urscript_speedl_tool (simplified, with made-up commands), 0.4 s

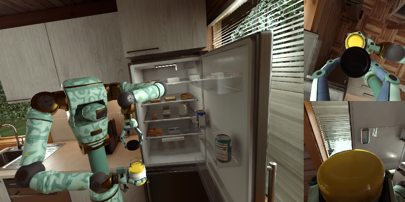R -72 372 467, 100 0 7, -7 0 100, 30, tips 0 -25 95, 0 16 94. L -103 261 498, 6 96 -26, -97 0 -24, 43, tips 0 28 96, 0 -25 96. Camera 1661, -2 20 98, 99 12 0

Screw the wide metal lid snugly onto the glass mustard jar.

right: speedl(in_tool([0.000, 0.000, 0.001, 0.00, 0.00, 0.00]), a=5)
right: rq_move(210)
right: set_thumb([0.000, 0.000, 0.000])
right: set_index([0.000, 0.000, 0.000])
left: speedl(in_tool([-0.005, 0.000, 0.010, -0.01, 0.01, 0.03]), a=5)
left: rq_move(170)
left: set_thumb([0.000, 0.000, 0.000])
left: set_index([0.000, 0.000, 0.000])
